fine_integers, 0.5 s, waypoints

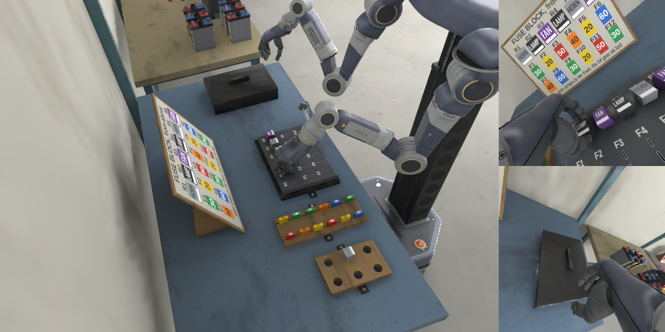R 382 -450 167, 0 1 -100, 83 -56 0, 30, tips 15 25 124, 21 69 125, 4 69 125, -12 70 122, -28 72 109. L 502 39 63, 2 -1 -100, -100 -3 -2, 23, tips 15 -27 124, 24 -64 125, 6 -65 125, -10 -43 56, -22 -42 51. Base. Camera 785 795 993, -13 -65 -75, -95 29 -8
38225,-45034,16732,-27709,-14669,-90,2993,1493,2453,12431,2097,6942,12528,406,6949,12520,-1242,7009,12173,-2783,7211,10909,50218,3913,6281,-22527,21803,-250,2278,1469,-2700,12429,2419,-6444,12513,603,-6512,12469,-1035,-4303,5563,-2188,-4155,5095,0,0,0

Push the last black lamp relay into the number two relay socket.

38316,-45005,16744,-27658,-14793,-68,2957,1504,2422,12436,2096,6942,12570,405,6893,12544,-1245,7012,12178,-2775,7196,10908,50155,4708,9134,-22450,21920,-174,3393,1451,-2106,12454,2427,-7099,12530,609,-7161,12491,-1035,-4203,5763,-2142,-4152,5101,4,12,2
